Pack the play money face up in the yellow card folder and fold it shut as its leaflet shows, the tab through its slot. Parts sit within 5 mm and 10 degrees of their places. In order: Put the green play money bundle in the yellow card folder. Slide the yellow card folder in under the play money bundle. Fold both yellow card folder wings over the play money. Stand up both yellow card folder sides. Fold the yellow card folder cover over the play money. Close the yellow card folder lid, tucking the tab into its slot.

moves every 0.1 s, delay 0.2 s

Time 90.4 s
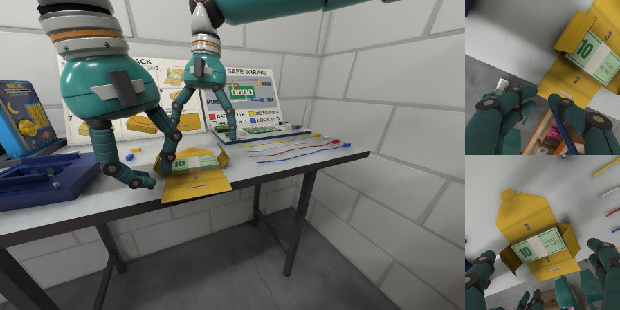C525 R483524335492598481600506494126t500426645i512569647m488573646e560460323 L471531299513599511572483567014t500516645i512485646m488485647e396484261

R487500498497473497500 L516505486499523499500
R493500499499485498500 L508503492499512499500
L503501497500504500500
hold
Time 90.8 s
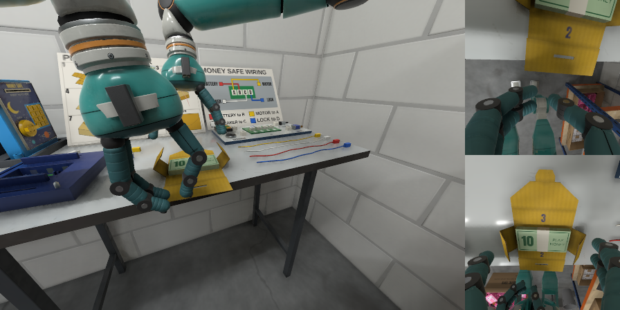C525 R476524334508596473592503539126t500425645i512574646m488574646e542463322 L480534291517598502593483533014t500516645i512485646m488485647e400486264

hold
Ri500501500
Rt500496498i500505498m500505498
Rt500487492i500514493m500514493
Rt500478485i500522487m500523487
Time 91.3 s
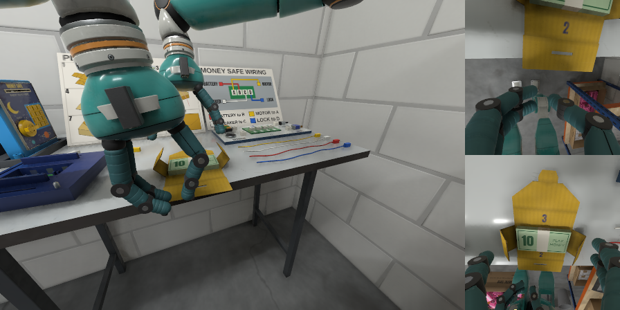C525 R476524334509596474591503540126t500425645i512574646m488574646e540463321 L480534291517598502593483532014t500516645i512485646m488485647e400486264

Rt500477482i500523484m500524484
Ri500517488
hold
hold
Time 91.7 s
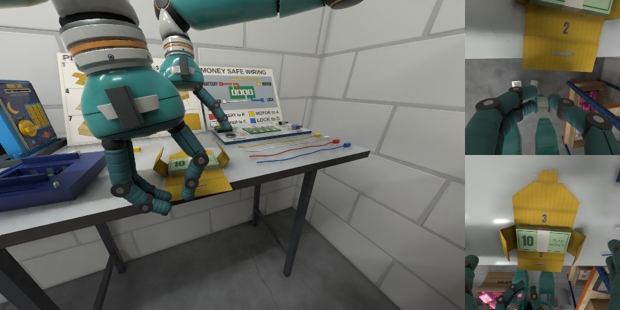C525 R476524334509596474591503540126t500406633i512593636m488594636e540463321 L480534291517598502593483532014t500516645i512485646m488485647e400486264

hold
R500509500
R500519499500501500500t500504504i500495503m500496503
R501530498500502500500t500502502i500498502m500498502
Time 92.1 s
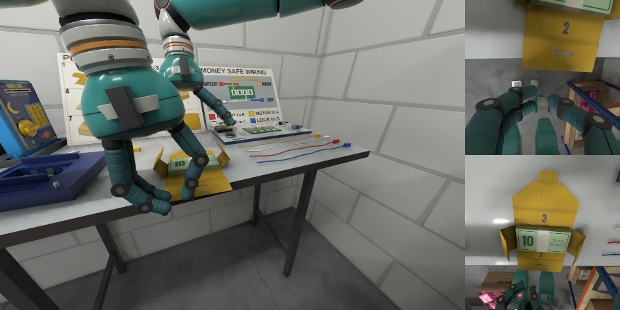C525 R476524334509596474591503540126t500398626i512603629m488602629e540463321 L480534291517598502593483532014t500516645i512485646m488485647e400486264

R500534498500503500500t500503503i500497502m500497502
R500532499t500502501m500498501
R500524500t500506504i500496503m500496503
R500512501t500505504i500497501m500495502
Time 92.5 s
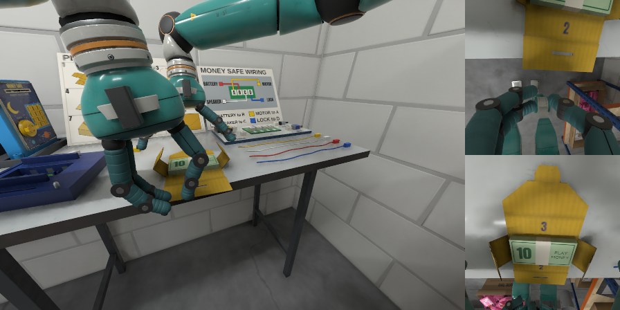C525 R477535334508596474593502538126t500400628i512600631m488600631e540469321 L480534291517598502593483532014t500516645i512485646m488485647e400486264

Rt500508507i500492504m500491505
R499498501t500509508i500490506m500489507
R499496502t500510508i500489507m500488508
R499495502t500510507i500489507m500489507
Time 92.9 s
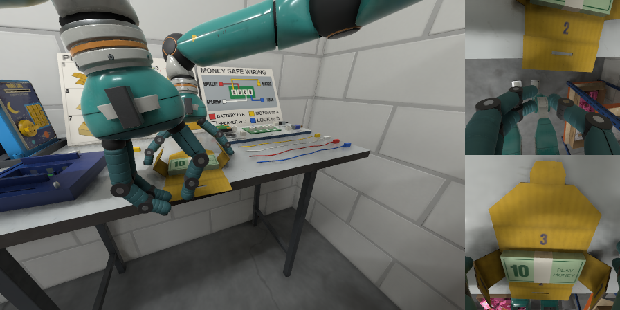C525 R477542334508596473593502537126t500406633i512595634m488593634e539472321 L480534291517598502593483532014t500516645i512485646m488485647e400486264

R500495501t500504503i500491506m500500499
R500495501t500499499i500488507m500503498
R500494501t500503501i500499500m500498501
R500494501t500509504i500498501m500492505
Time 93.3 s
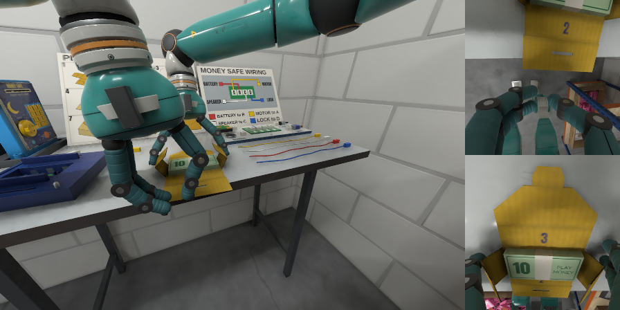C525 R476540334508596474593503537126t500417641i512583641m488583641e539471321 L480534291517598502593483532014t500516645i512485646m488485647e400486264

R500494501t500515507i500496501m500487507
R500496500t500500501i500493503m500496503
Rt500493497i500491503m500505498
Rt500495498i500495502m500502499
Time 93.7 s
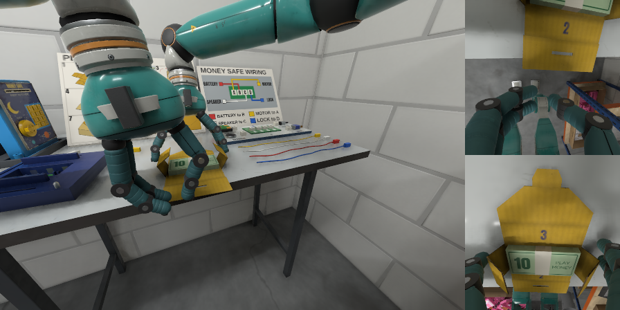C525 R476537335508596474593502537126t500423644i512578644m488580643e539470321 L480534291517598502593483532014t500516645i512485646m488485647e400486264

Rt500506502i500492502m500495502
Rt500514506i500489503m500488505
Rt500503502i500496500m500501500
Ri500498499
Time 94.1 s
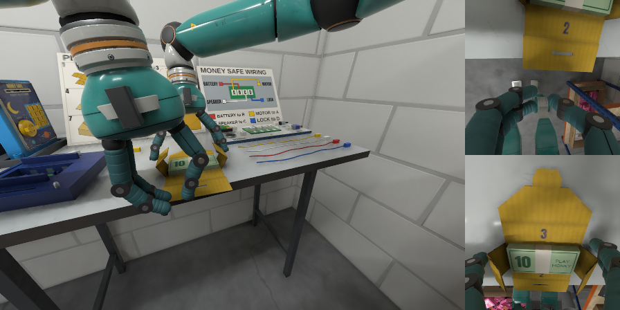C525 R476537335508596474593502537126t500420643i512570647m488580643e539470321 L480534291517598502593483532014t500516645i512485646m488485647e400486264

Ri500500498
Ri500498499
Rt500505502i500499500m500496502
Rt500511504i500495502m500491504
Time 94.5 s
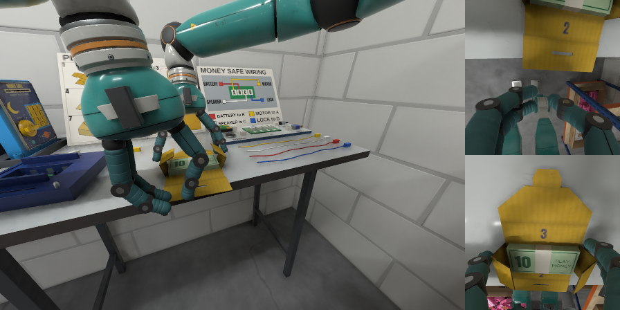C525 R476537335508596474593502537126t500424645i512563647m488580644e539470321 L480534291517598502593483532014t500516645i512485646m488485647e400486264

Rt500516505i500491502m500487505
Rt500514504m500488505
Rt500510501i500492500m500490503
Rt500508500i500495500m500493502
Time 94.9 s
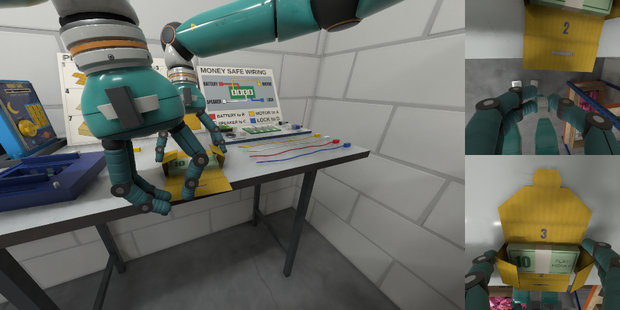C525 R476537335508596474593502537117t500432648i512559648m488574646e539470321 L480534291517598502593483532014t500516645i512485646m488485647e400486264

Rt500507500i500496500m500494502
Rt500507499i500495499m500493501
Rt500506499i500494500m500492501
Rt500506498i500494499m500491500
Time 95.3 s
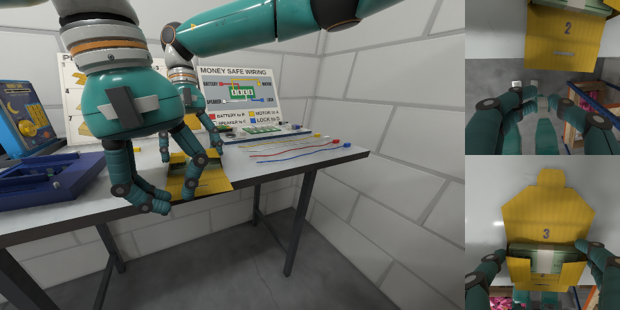C525 R476537335508596474593502537098t500443649i512551648m488565649e539470321 L480534291517598502593483532014t500516645i512485646m488485647e400486264

Rt500508499i500494499m500490500
Rt500510499i500494499m500489500 L500501501
Rt500512499i500494499m500487500 L499507503500503500500
Rt500512499i500494499m500484500 L498514505500505500500
